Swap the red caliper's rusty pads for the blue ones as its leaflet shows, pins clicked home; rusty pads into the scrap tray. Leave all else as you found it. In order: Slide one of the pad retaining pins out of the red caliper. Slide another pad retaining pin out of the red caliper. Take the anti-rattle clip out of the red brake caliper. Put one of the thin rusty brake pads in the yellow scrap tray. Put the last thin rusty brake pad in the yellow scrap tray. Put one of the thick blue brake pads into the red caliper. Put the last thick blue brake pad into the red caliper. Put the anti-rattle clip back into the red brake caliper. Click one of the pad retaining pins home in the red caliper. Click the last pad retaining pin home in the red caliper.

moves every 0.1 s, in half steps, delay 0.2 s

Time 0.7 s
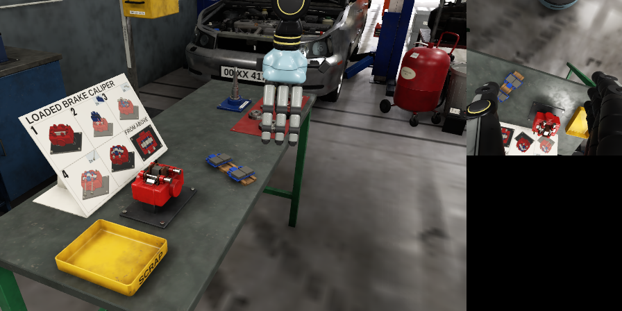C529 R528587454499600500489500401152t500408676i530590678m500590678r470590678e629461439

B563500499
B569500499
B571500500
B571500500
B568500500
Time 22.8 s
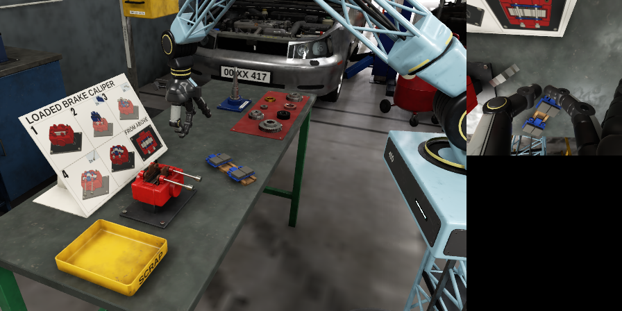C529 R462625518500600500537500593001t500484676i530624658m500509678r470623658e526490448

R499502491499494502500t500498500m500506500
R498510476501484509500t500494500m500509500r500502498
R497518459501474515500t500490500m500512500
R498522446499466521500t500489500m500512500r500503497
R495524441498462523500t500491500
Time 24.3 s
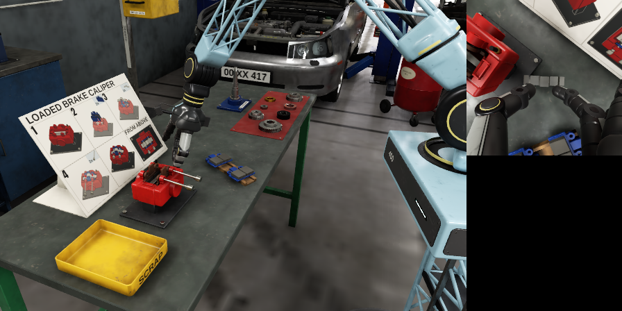C529 R458636492471594485476508597028t500473676i530624658m500524678r470622659e542481466

R496512499
R491522497
R489530496497500501500
R489528496
R492524497
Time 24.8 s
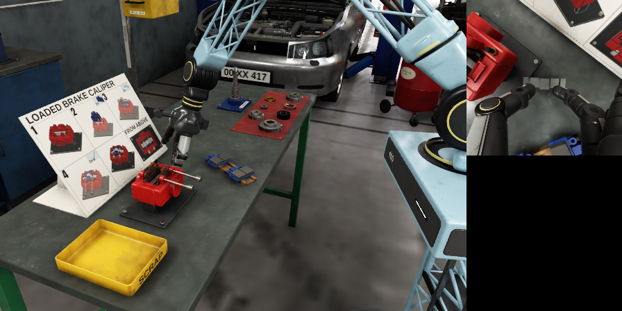C529 R457639491471594484476509597028t500473676i530624658m500524678r470622659e541483467

R493520495
R494512498
R498504499
hold
hold
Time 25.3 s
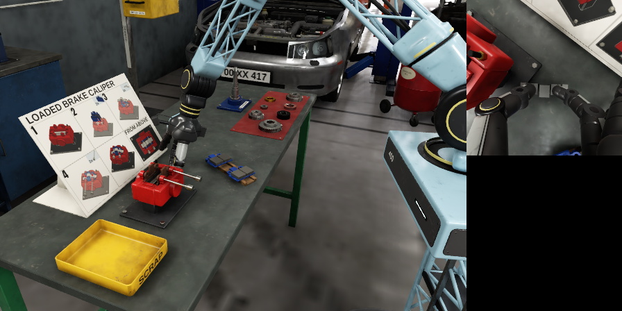C529 R455644491470594483476510597028t500473676i530624658m500524678r470622659e539487470

R502502501
R502504501
R501508498
R501508498
R500500500
hold
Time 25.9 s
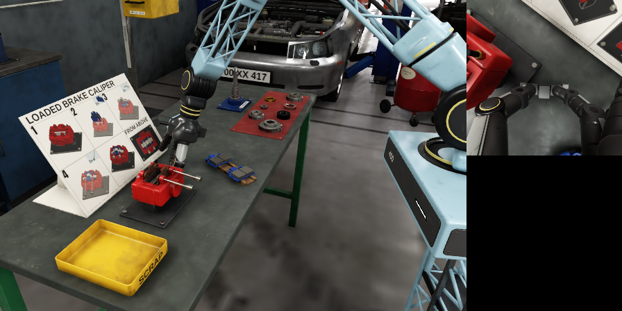C529 R455645490470594483476509597027t500473676i530624658m500524678r470622659e539488470

hold
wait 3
Rt500501500m500499500r500502498
Rt500505500m500495500
hold
Rt500505500m500495500r500503497
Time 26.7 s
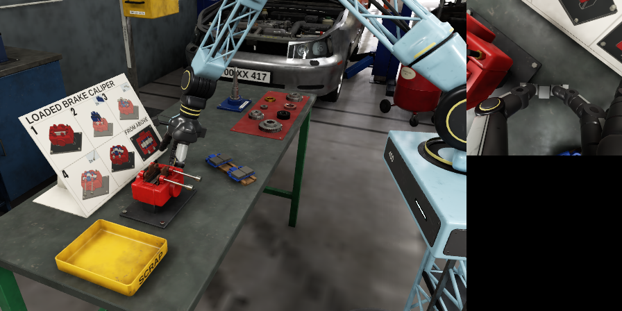C529 R455645491470594483476509597027t500474676i530624658m500524678r470622660e539488470

R500500500t500505500m500495500
Rt500505500m500500499
Rt500502499m500496498
Rt500505498i500498502m500489496r500501499
Rt500509496i500494505m500482494r500497502
Rt500510496i500490508m500482493r500494505
Rt500511496r500493505
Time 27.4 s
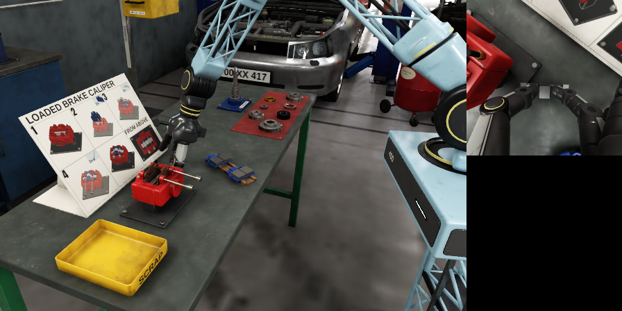C529 R455645491470594483476509597016t500480676i530623659m500519678r470620662e539488470

Ri500492506r500495503
Ri500492505r500496503
Ri500492505r500493504
R500498500i500492505
R504490501i500492505r500497502
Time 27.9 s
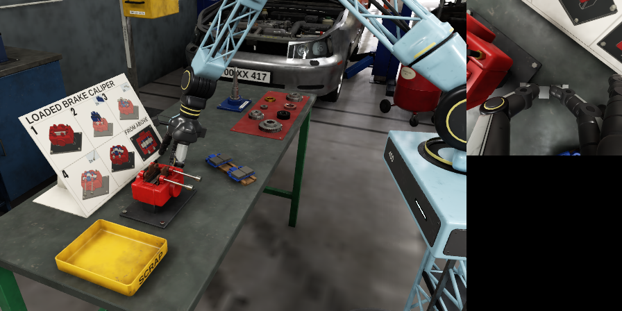C529 R455645491470594483476509597015t500480676i530611668m500518678r470610669e539488470

R508478503r500496502
R510466508502502501500
R509462516502504501500
R511474536502510501500r500497501
R514488558503518499500
